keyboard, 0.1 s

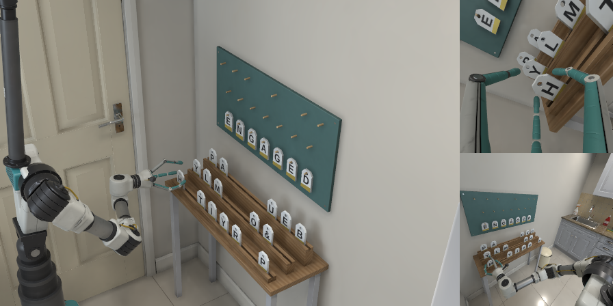R -207 1443 2179, 84 13 53, -11 99 -7, 81, tips 0 -47 199, 40 24 199, -40 24 199. Base. Camera 1536, 1 52 85, 100 -1 0

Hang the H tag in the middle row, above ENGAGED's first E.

> x7 thumb 0 6 0 index -4 -3 0 middle 5 -3 0
